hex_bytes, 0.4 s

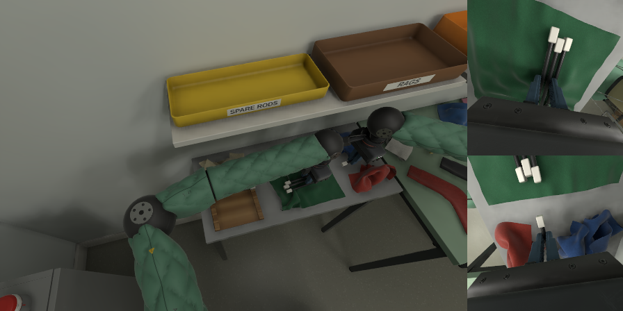R 416 698 405, 0 100 0, -34 0 94, 7. L 245 721 348, 0 100 0, 33 1 -94, 19. Base. Camera 748, -2 85 52, 100 3 0

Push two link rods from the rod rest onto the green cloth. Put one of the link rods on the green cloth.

800800800800800800F4E8007FB828800800800C13800800800
